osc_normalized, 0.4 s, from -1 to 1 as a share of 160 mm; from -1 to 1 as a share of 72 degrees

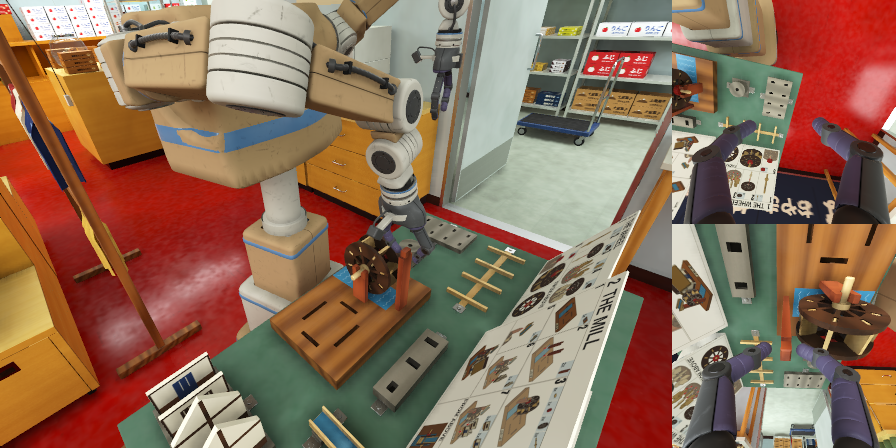R 389 -84 187, 7 24 -97, -97 26 0, 28, tips 0 -23 146, 0 22 146. L 320 309 362, 0 0 -100, 0 100 0, 66, tips 0 42 146, 0 -41 146. Base. Camera 544 -589 597, -44 71 -55, 86 51 -4

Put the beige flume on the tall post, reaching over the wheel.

[0.027, -0.102, 0.208, -0.001, 0.011, -0.035, 0.21, 0.000, -0.068, 0.000, 0.000, 0.067, 0.000, -0.001, 0.003, 0.000, 0.000, 0.000, 0.000, -0.05, 0.000, 0.000, 0.000, 0.000, 0.000, 0.000, 0.000, 0.000, 0.000]
